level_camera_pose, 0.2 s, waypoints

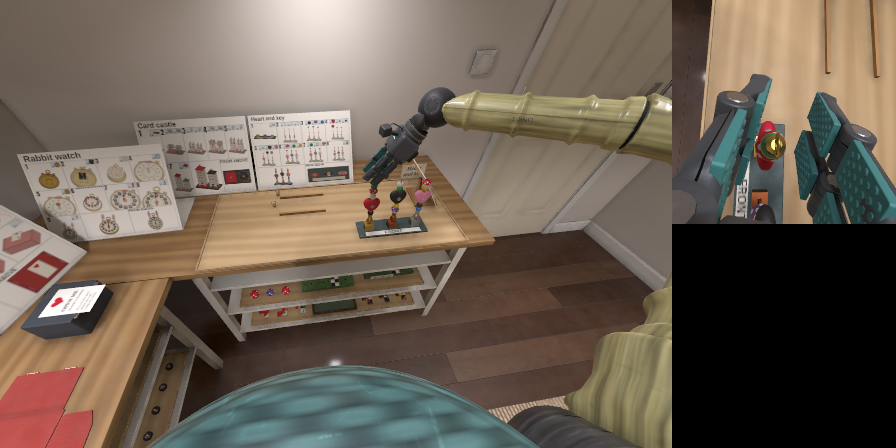R 108 404 612, -57 82 4, 8 1 100, 30. Base. Head -7 45. Camera 651, 0 71 71, 100 0 0
R527601403443582504508501600030 B500500500 E500500

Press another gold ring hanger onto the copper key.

R528595403443582504508501600030
